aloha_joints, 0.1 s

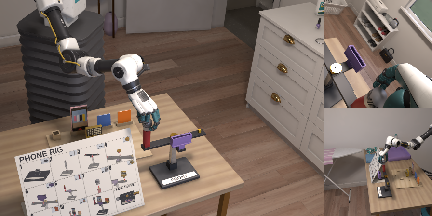R joints 41 31 70 19 -77 8, 590 -507 276, 0 -1 -100, 94 -34 0, 42, tips 15 18 124, 24 75 125, 7 75 126, -10 40 61, -22 39 56. Torso joints 454. Base. Camera 1054 -1870 1373, -23 78 -58, 94 32 5
[0.720, 0.541, 1.219, 0.331, -1.340, 0.142, 0.44, 0.015, 0.018, 0.124, 0.024, 0.075, 0.125, 0.007, 0.075, 0.126, -0.010, 0.040, 0.061, -0.022, 0.039, 0.056, 0.454, 0.000, 0.000, 0.000]

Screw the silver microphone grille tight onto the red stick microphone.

[0.789, 0.612, 1.112, 0.662, -1.351, -0.334, 0.44, 0.015, 0.018, 0.124, 0.024, 0.075, 0.125, 0.007, 0.076, 0.126, -0.010, 0.041, 0.063, -0.021, 0.039, 0.059, 0.454, 0.000, 0.000, 0.000]
